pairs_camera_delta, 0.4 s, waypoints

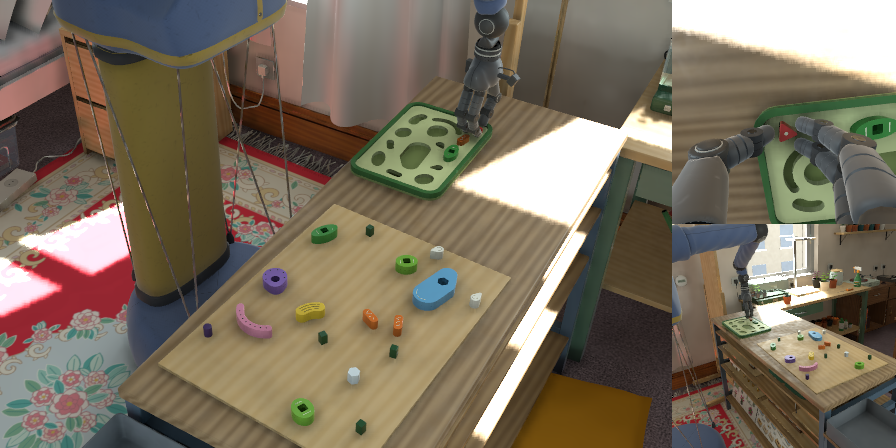R 341 -242 2129, -2 79 61, -65 45 -61, 26, tips 0 -24 175, 15 24 178, -15 25 178. Base. Camera 1185, 1 -78 -63

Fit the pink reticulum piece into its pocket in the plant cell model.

position x=-15 y=-13 z=-36 rotation rx=+0.3 ry=-0.1 rz=+0.2 grip=+2 thumb thumb_x=+0 thumb_y=-2 thumb_z=+1 index index_x=+0 index_y=+0 index_z=+1 middle middle_x=+0 middle_y=-1 middle_z=+1 | base forward=+0 left=+1 turn_left=+0.0
